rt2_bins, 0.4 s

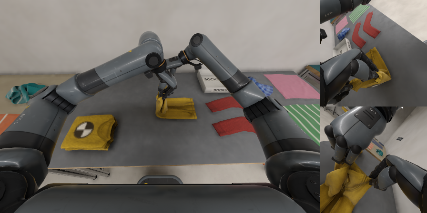R 593 -17 989, -2 28 -96, -6 96 28, 0, tips 15 36 123, 24 50 125, 6 51 126, -13 47 121. L 476 -14 989, -1 29 -96, -5 96 29, 0, tips 15 -39 124, 24 -51 125, 6 -53 125, -13 -48 121. Base. Head 0 52. Camera 125 -1 1357, 62 0 -79, 0 -100 0

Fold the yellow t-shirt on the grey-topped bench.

0 128 125 129 130 128 128 255 128 128 128 128 128 128 128 128 128 128 128 128 128 124 128 130 128 128 255 128 128 128 128 128 128 128 128 128 128 128 128 128 128 128 128 128
